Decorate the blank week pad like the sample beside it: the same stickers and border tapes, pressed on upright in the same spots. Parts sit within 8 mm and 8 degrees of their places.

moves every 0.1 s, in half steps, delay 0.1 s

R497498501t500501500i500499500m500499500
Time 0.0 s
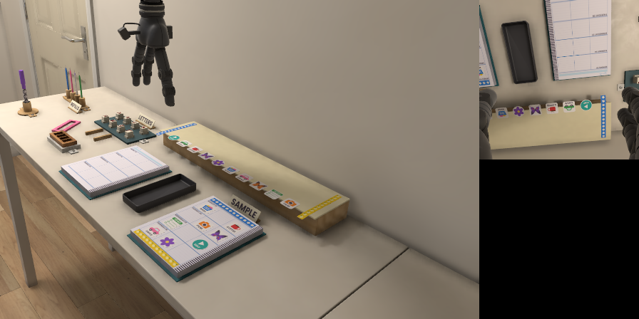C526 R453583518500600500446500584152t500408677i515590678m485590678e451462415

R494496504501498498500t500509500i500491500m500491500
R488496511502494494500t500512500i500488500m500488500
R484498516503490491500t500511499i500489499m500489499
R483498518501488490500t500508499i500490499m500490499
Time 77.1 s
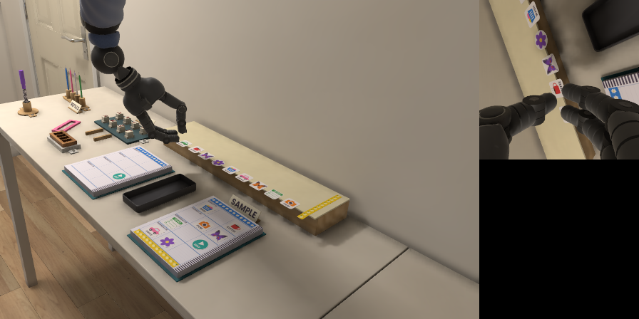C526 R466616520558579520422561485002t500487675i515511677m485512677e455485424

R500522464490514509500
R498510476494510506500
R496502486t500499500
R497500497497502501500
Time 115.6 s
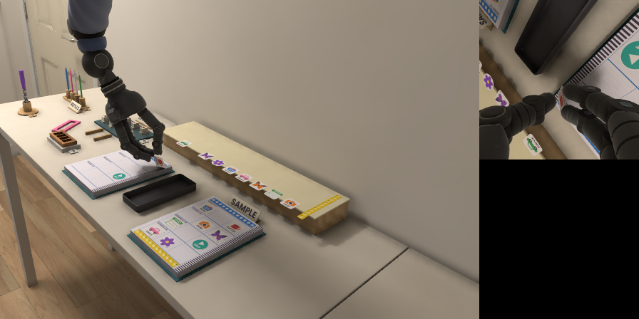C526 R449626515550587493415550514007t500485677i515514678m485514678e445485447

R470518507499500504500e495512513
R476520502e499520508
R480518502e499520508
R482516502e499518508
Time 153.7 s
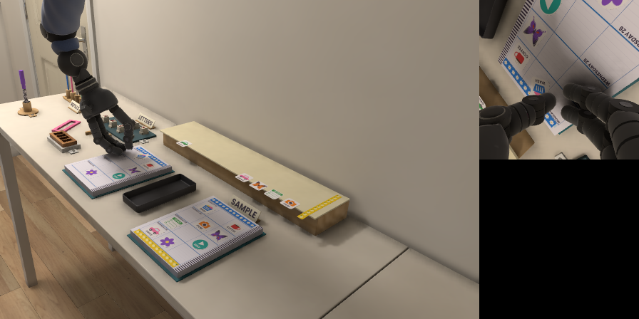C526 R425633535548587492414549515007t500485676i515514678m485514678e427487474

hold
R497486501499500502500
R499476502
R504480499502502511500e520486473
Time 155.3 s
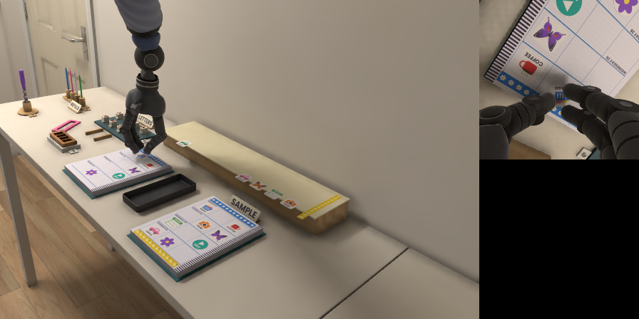C526 R440632531487599503405487527007t500485676i515514678m485514678e454496432

R497512501502500505500
Re499504504
hold
hold
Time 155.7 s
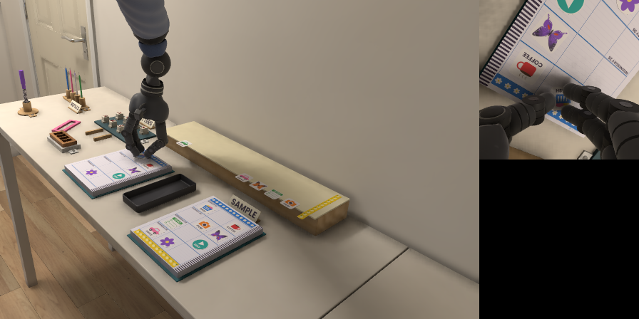C526 R441634531483598504405482527007t500485676i515514678m485514678e455498430

hold
R496500499
hold
R496500499
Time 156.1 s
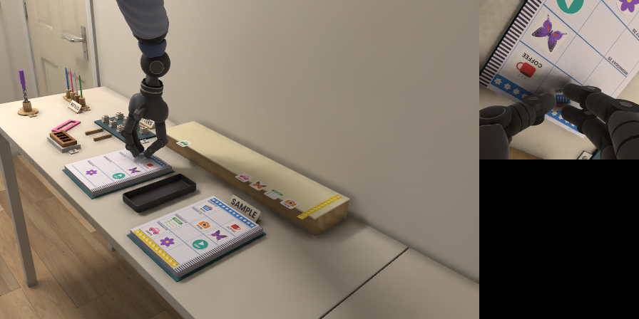C526 R440635531483598505405482527007t500485676i515514678m485514678e455498430

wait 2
R493498502
R488498504500502500500
R486498504500508500500
R489498502500512500500
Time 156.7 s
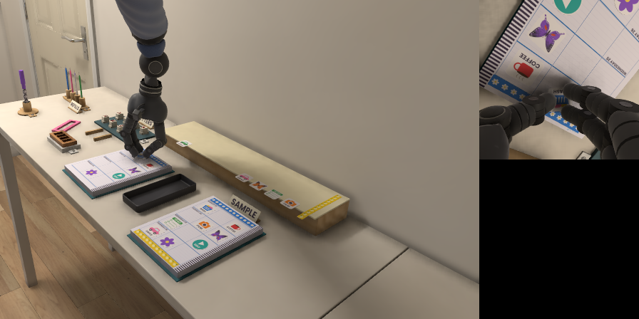C526 R439635531483598505406482528006t500485676i515514678m485514678e455498430

R489498501500512500500t500499501
R489498502500512500500
R490498503500510500500
R491498501500508500500
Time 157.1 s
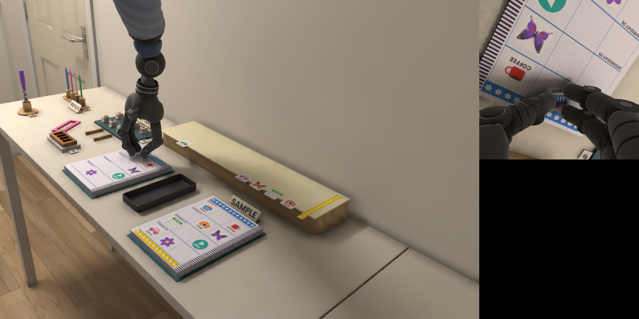C526 R437634532484598506409482536007t500484677i515514678m485514678e455500429

hold
hold
hold
hold
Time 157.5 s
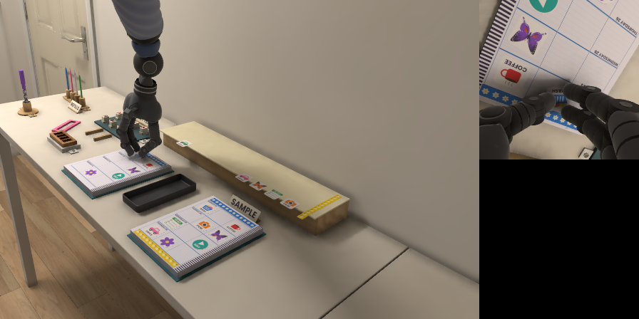C526 R437634532484598507410482540007t500484677i515514678m485514678e455501429

R497500501
Rt500500499
hold
R500500500
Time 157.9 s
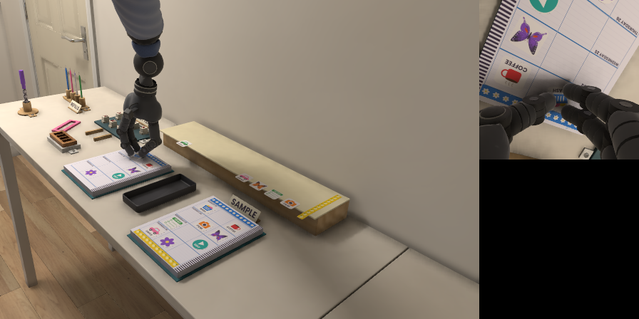C526 R437635532484598507410482540007t500485677i515514678m485514678e455501429

hold
Rt500499501
R496498501
R495498502500504500500
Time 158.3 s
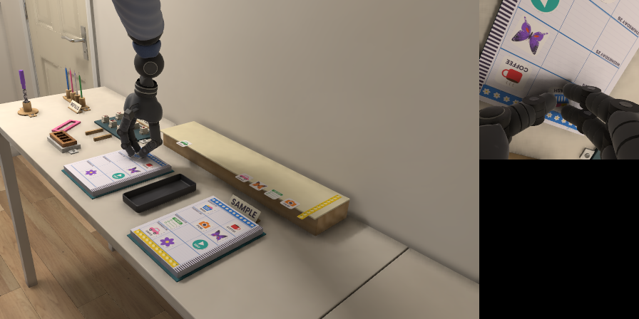C526 R437635532484598507410482539006t500485676i515514678m485514678e456501429

R493498502500508500500t500499501
R490498503500512500500
R487498506500518500500
R482498509500522500500
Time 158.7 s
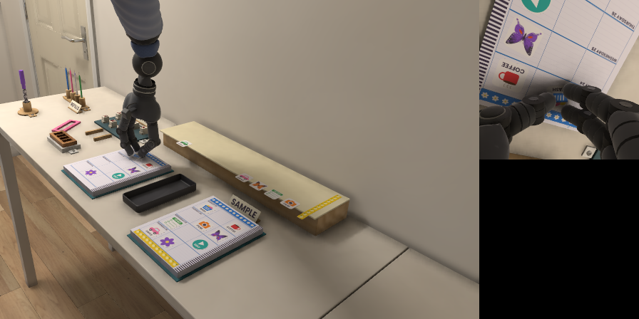C526 R436635533484598508413482546007t500484677i515514678m485514678e456502428

R480500508500526500500
R478500509500528500500
R480498510500526500500e499512502
R484498509500522500500
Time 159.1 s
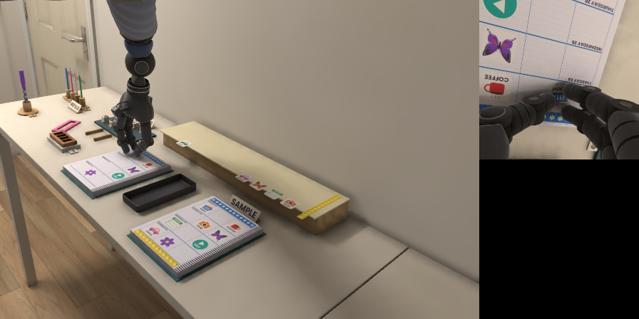C526 R432635535486598511424483562007t500484677i515514678m485514678e456505427

R487500508500520500500
R489500507499514502500
R490498505499510502500
hold
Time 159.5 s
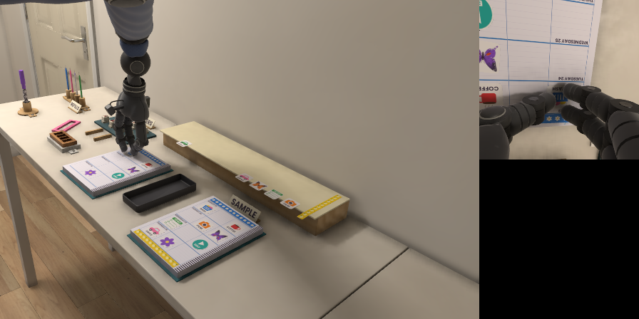C526 R431635536488598512433483572007t500484677i515514678m485514678e456506427

hold
hold
hold
R494498504500496500500
R493498508500494500500
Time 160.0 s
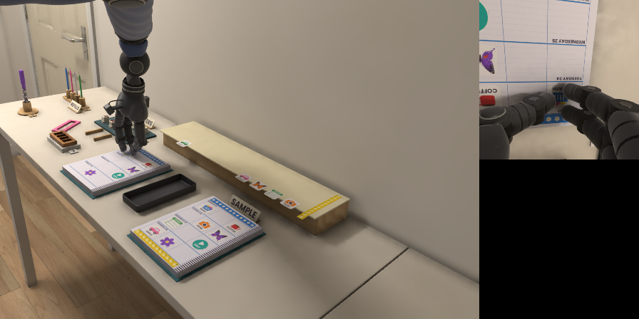C526 R430635536488598512434483573007t500484677i515514678m485514678e456507427

R491498508501492498500
R492498506501492498500
hold
hold
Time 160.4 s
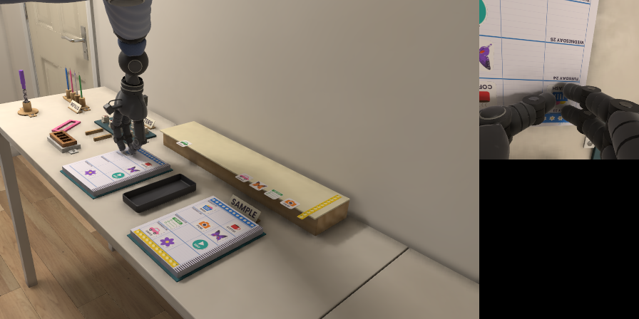C526 R429635538488599512429483569007t500484677i515514678m485514678e455506429

hold
R498498499
R501496498
R499490497
R496486501
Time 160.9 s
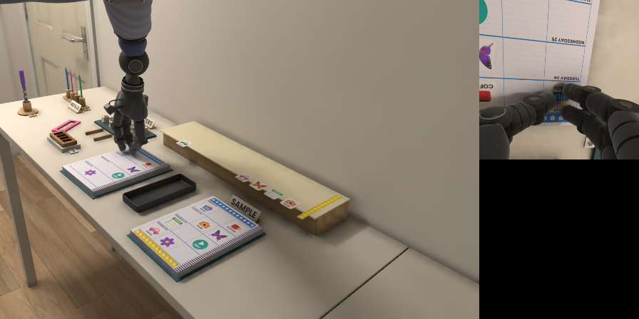C526 R429634537488599512429483569007t500484677i515514678m485514678e456506429

R485490512497500497500
R476496521495500496500
R477500518
R489504509
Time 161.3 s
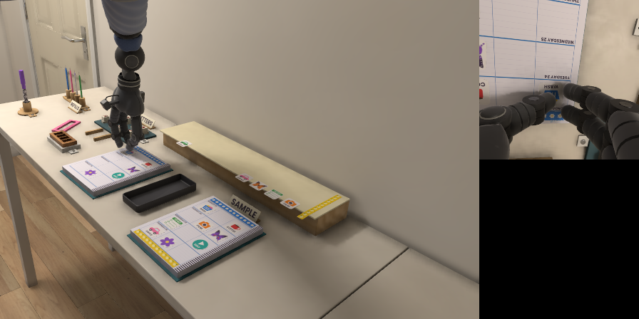C526 R426633540489599510429485569007t500484677i515514678m485514678e454505433

R495512502
R498516499
R498510499
hold
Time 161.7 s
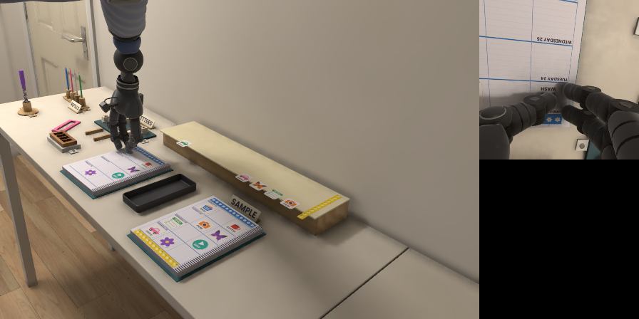C526 R426635540489599510429485569005t500486676i515514678m485514678e453506435

hold
R494492504500498500500t500495501i500502500m500502500e498490506
R494478504501496498500t500494501e496484507
R509460492499490491500t500496501e498466499
